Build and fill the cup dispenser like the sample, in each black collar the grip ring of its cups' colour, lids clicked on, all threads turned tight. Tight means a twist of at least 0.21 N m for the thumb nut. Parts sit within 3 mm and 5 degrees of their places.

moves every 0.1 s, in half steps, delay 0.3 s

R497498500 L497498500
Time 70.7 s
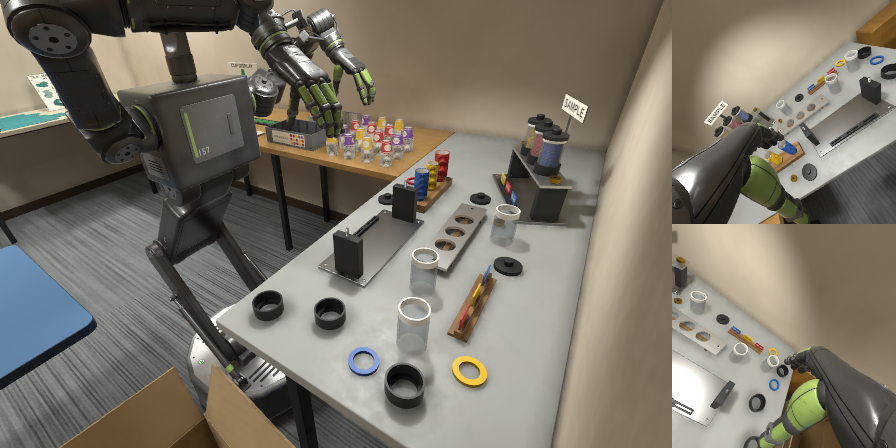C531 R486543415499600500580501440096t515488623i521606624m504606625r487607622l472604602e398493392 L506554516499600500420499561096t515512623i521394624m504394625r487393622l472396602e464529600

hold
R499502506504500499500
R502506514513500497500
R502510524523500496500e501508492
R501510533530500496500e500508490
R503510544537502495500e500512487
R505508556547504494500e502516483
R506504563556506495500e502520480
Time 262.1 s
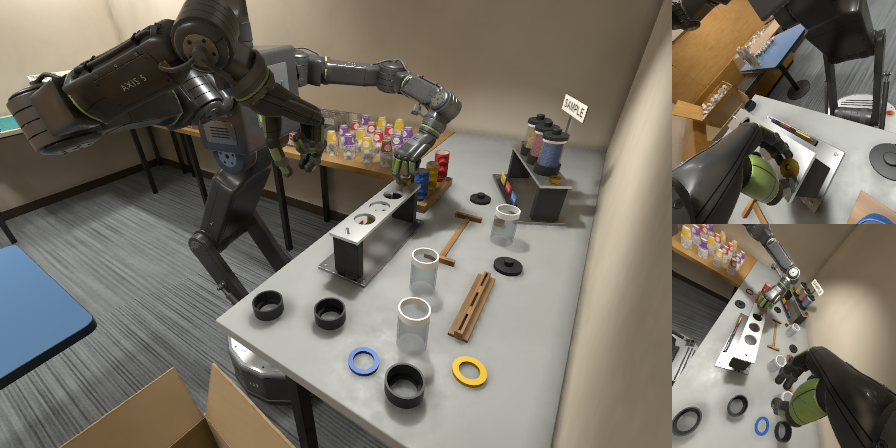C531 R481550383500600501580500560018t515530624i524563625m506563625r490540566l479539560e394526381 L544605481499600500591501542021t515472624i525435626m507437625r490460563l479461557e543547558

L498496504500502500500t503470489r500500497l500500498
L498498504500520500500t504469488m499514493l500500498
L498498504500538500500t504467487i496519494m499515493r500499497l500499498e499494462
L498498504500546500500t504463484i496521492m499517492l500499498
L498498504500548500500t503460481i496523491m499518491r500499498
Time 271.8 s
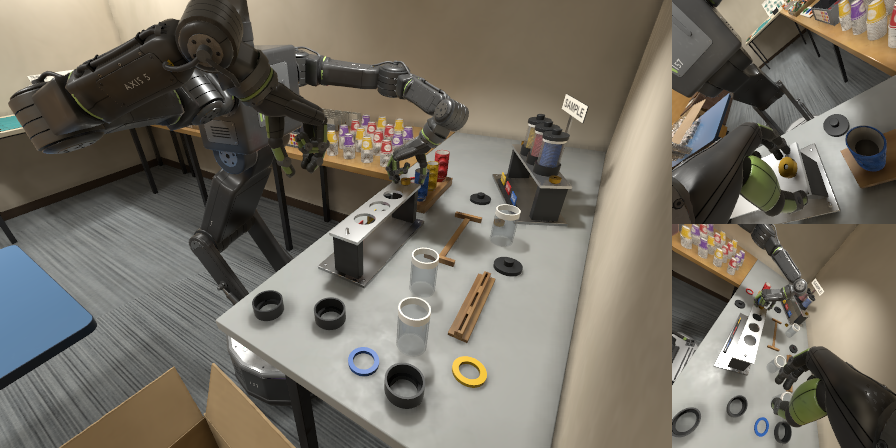C531 R482550383500600501580500560018t515530624i524563625m506563625r490540566l479539560e395525381 L544605481499600500590501456054t520495624i523425625m506426625r490460566l478460558e541545535

hold
Ll501501501
hold
hold
hold
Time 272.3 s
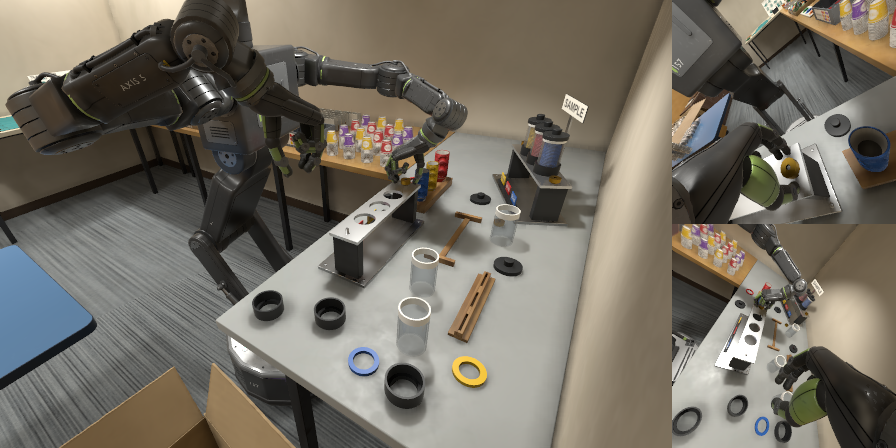C531 R481550383500600501580500560018t515530624i524563625m506563625r490540566l479539560e394525381 L544604481499600500590501456040t515481624i523426625m506426625r490459566l478460559e541545535

L500498503500488500500
L500498503500478500500
L500500503500474500500e503498513
L500498503500474500500
L501496502499474498500
L500498503499470498500
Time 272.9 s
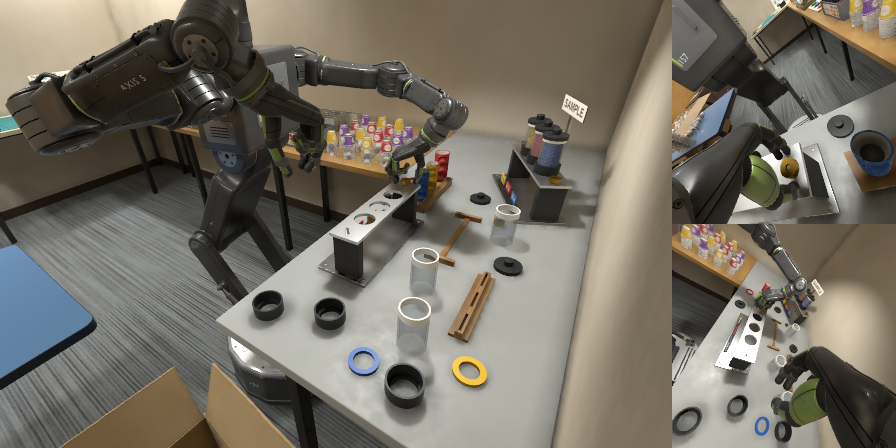C531 R481550383500600501580500560018t515530624i524563625m506563625r490540566l479539560e394525381 L544605481499600500594501465039t515481624i523426625m506426625r490460566l479461560e541545538

L498498504500452500500
L501498504498432501500e509502558
L501498504498420501500
L500498503500424500500
L497498503500454500500
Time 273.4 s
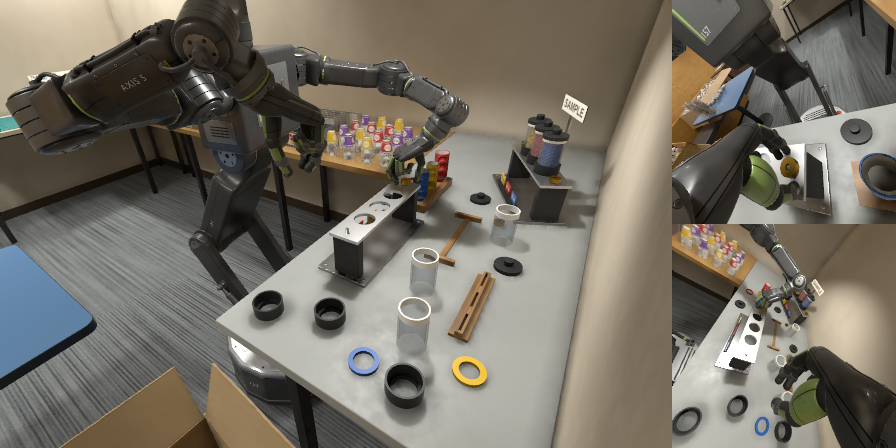C531 R481550383500600501580500560018t515530624i524563625m506563625r490540566l479539560e394525381 L544605481500600501600500494039t515481624i523426625m506426625r490460566l479461560e543546544

L498498501498484501500
hold
hold
Lt500496500i500504500m500504500
hold
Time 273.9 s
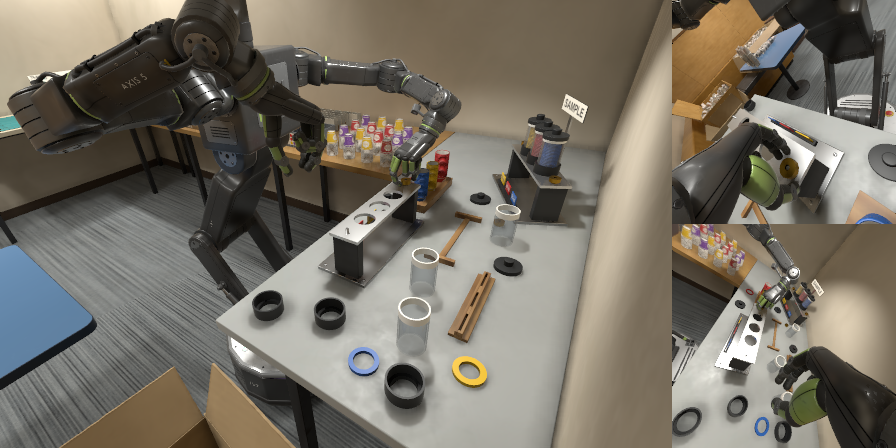C531 R481550383500600500580500560018t515530624i524563625m506563625r490540566l479539560e394526381 L544605481499600500590500543039t515481624i523426625m506426625r490460566l479461560e543546557

Lt500496500i500504500m500504500
L498498504t500496500i500504500m500504500
Lt500496500i500504500m500504500
Li500504500m500504500
Lt500496500i500504500m500504500
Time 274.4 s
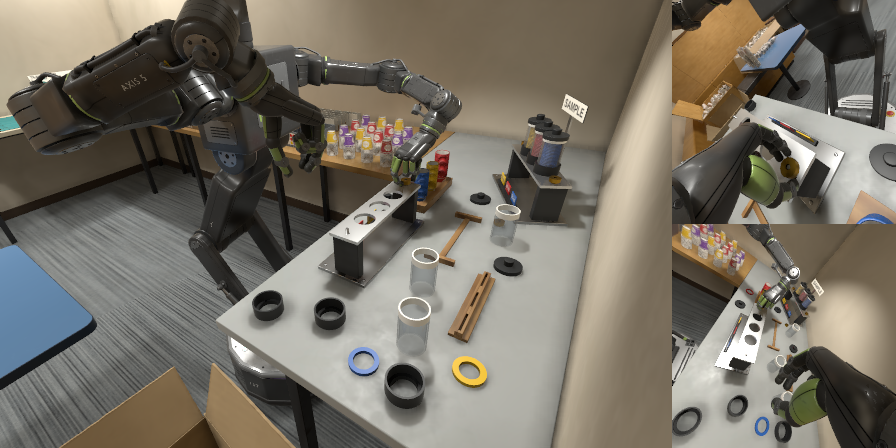C531 R481550383500600501580500560018t515530624i524563625m506563625r490540566l479539560e394526381 L544605481499600500590501543032t515477624i523430625m506429625r490460566l479461560e543546558

Lt500501500i500499500m500504500
Li500499500m500504500
Lt500499500i500501500m501500500
Lt501483496i499509498m500506497r500500499l500499499
Lt502471490i498515495m500512494r500500497l501500497
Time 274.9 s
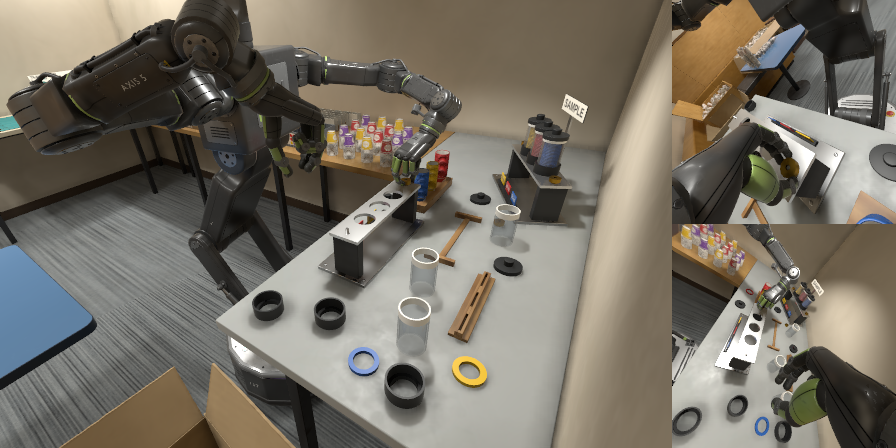C531 R481550383500600501580500560018t515530624i524563625m506563625r490540566l479539560e394526381 L544605481499600500591501542026t515475625i524433625m506435625r490460566l479461560e543546558

Lt502474491i498513496
Lt503472489i498515495m499513494r500500497l501500497
Lt503471489r500500497l501500497
Li498516495
L498498504500502500500t504470488m500514494r500500497l500500498
L497498503500520500500i498517494r500499497l500500498
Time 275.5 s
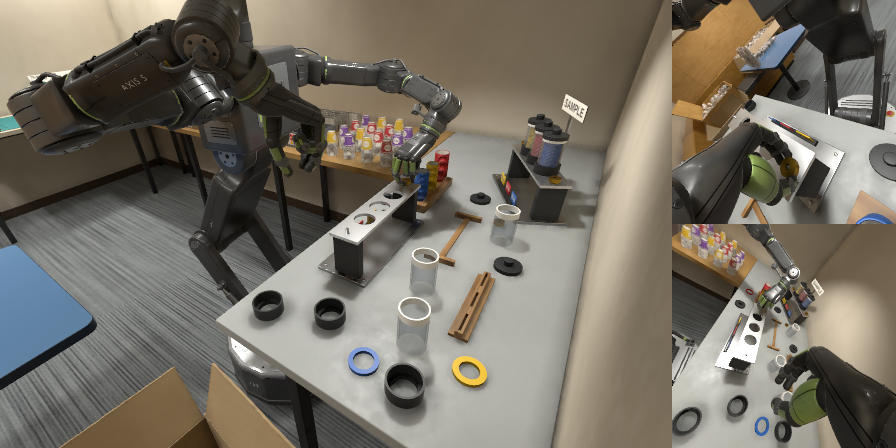C531 R481550383500600501580500560018t515530624i524563625m506563625r490540566l479539560e394526381 L544605481499600500590501543021t515472624i523434625m507436624r490460563l479461557e543547558

L497498503499538498500t504469487l500500498
L497498503500546500500t504465485i497519493m499516493r500499497l500499498
L498498504500548500500t502462482i496521492m499517492e498492450
L497498505500550500500r500499498
L497498505502550499500t498462482m500515493l500499499
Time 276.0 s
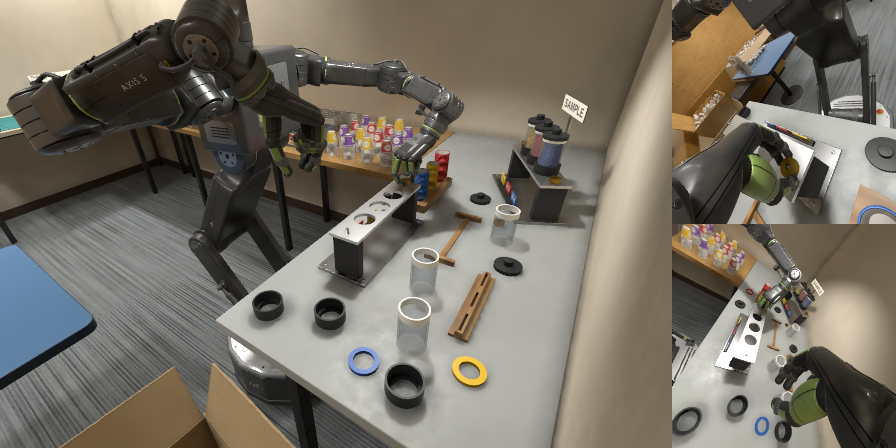C531 R481550383500600501580500560018t515530624i524563625m506563625r490540566l479539560e394526381 L544605480500600500597500526020t518472624i524435625m506438624r490459558l479461553e543547551

L498498507502550499500t495462482i498522492r500499499
L499498508502550499500
L498496510500550500500t489463482i499523491m500512493r499499499l500499500
L499496511502546499500
L500496510502532499500t484464483i498524491m501509495
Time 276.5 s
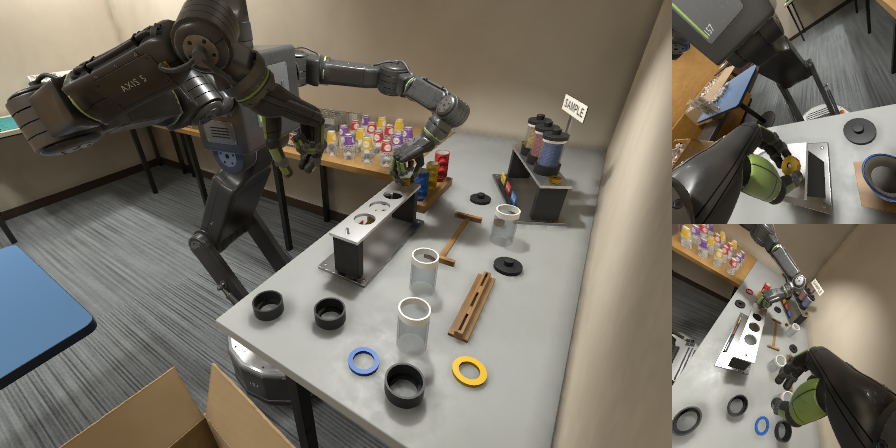C531 R481550383500600501580500560018t515530624i524563625m506563625r490540566l479539560e394526381 L544605480500600500599500486018t526470623i522434625m505441624r490458556l478459551e542546542

hold
hold
Lt492465482i496526490
Lt507480492i497522493m500507497
Lt505506504i499503499m500503499
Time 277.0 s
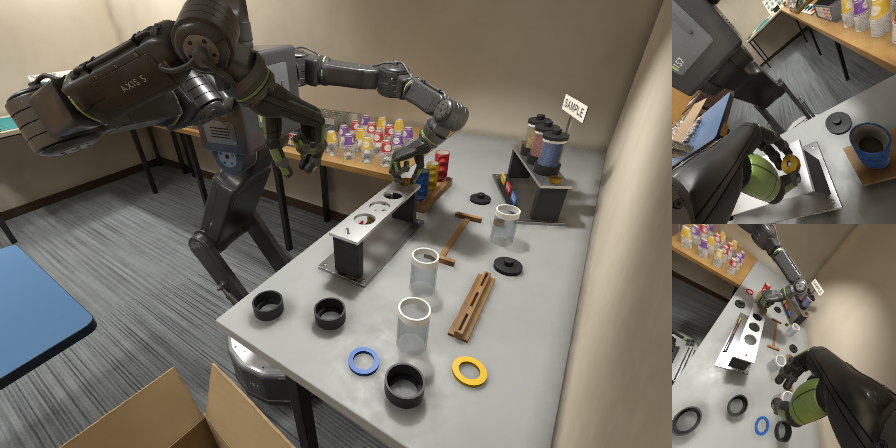C531 R481550383500600501580500560018t515530624i524563625m506563625r490540566l479539560e394525381 L544605479499600499590500456013t511466623i525432626m505444623r490457556l478458551e541545535

Lt505518508i500491502m499500500
Lt505521507i500489501m499498499
Lt505522507i501489501m499497499
Lt509533508i500490500m500487501r500502504l501502502
Lt512534507i499496500m501487502r500501504l501503503
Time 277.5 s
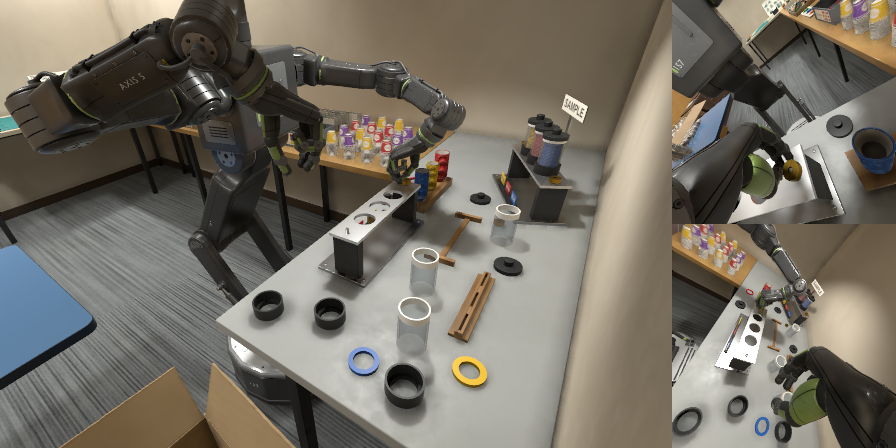C531 R480550383500600501580500560018t515530624i524563625m506563625r490540566l479539560e395525381 L543604480499600500589501455000t504450616i524435625m505441624r490457556l478458551e541545535

Lt515533505m501489502r500502507l500501504
Lt506510501m501495501l500501503
Lt499495500r500500504
Lt496490500r500500502l501500502
Lr500500502l501500502
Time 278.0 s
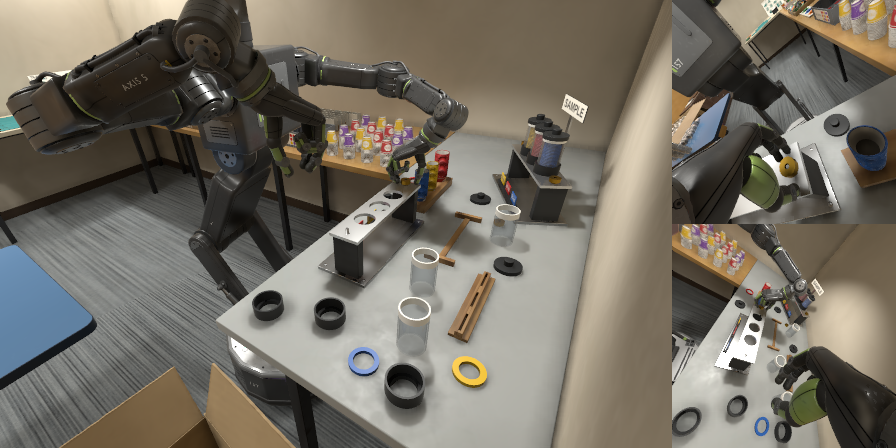C531 R481550383500600501580500560018t515530624i524563625m506563625r490540566l479539560e395525381 L544605481499600500590501456045t516487624i524425626m505428625r490459560l478461554e541545535

Lr500500502
Ll500500502
Lt500499500r500500501
Ll500500502
L498498504
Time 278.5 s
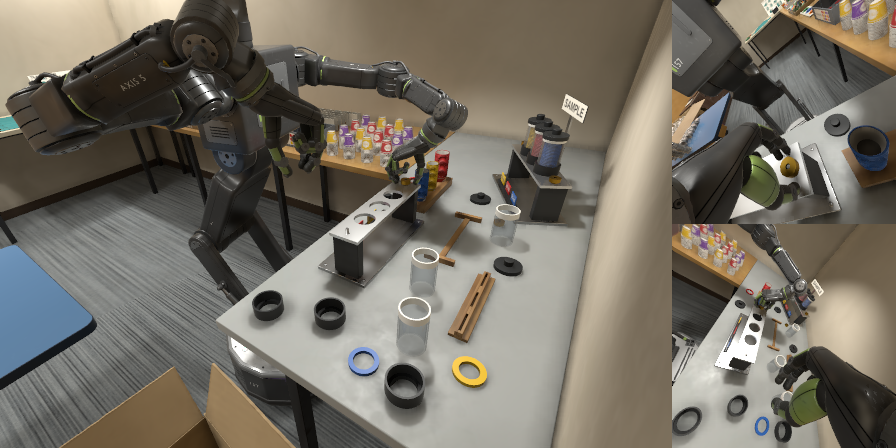C531 R481550383500600501580500560018t515530624i524563625m506563625r490540566l479539560e394525381 L544605481500600500590500456040t515481624i524425626m506426625r490459565l479461558e541545535

L498498504500498500500
L498498504500488500500e503494500
L500498503500478500500
L500498503500474500500
L500498503500474500500
L500498503500474500500
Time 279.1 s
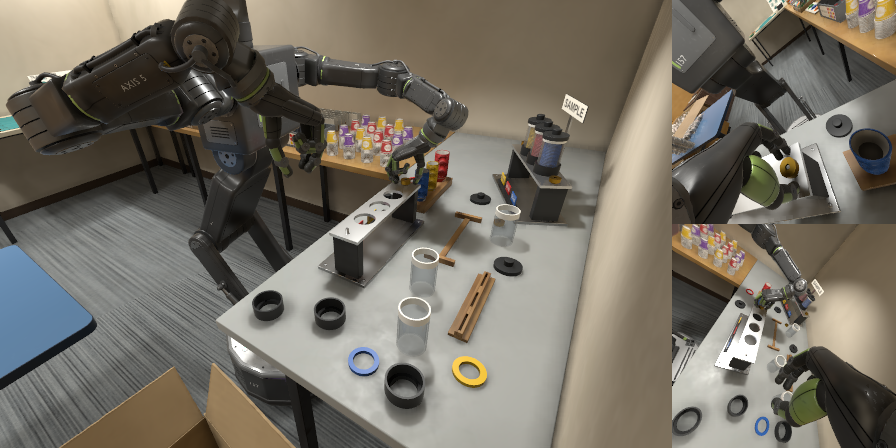C531 R481550383500600501580500560018t515530624i524563625m506563625r490540566l479539560e394526381 L544604481500600501593500464039t515481624i524425626m506426625r490460566l478461560e541544537

L500498503497470500500
L498498504497452500500
L498498504500432500500e507504559
L500498503500422500500
L500498503500424500500
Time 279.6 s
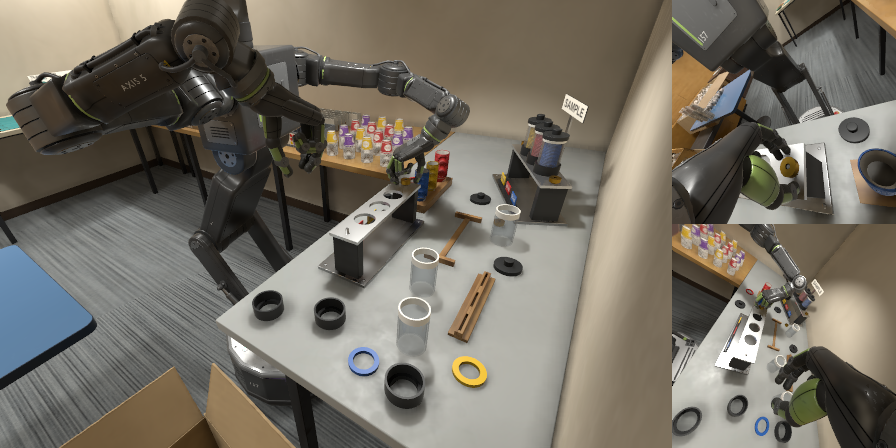C531 R481550383500600501580500560018t515530624i524563625m506563625r490540566l479539560e394526381 L544605481500600500599500488039t515481624i524425626m506426625r490460566l478461560e542546541

L500498503498454501500
L500498503498484501500
hold
hold
Lt500495500i500506500m500505500
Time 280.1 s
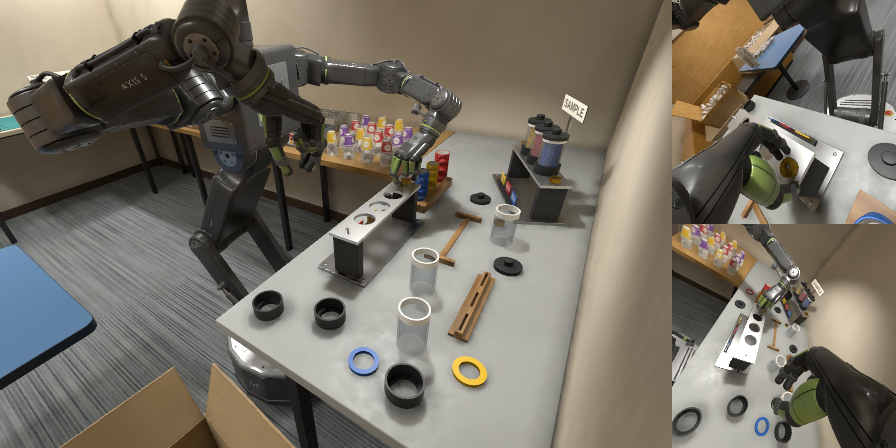C531 R481550383500600500580500560018t515530624i524563625m506563625r490540566l479539560e394525381 L544604481500600500590500543039t515481624i524425626m506426625r490460566l478461560e543547557

hold
Lt500495500i500506500m500505500
Lt500495500i500506500m500505500
Lt500495500i500506500m500505500
Lt500495500i500501500m500505500
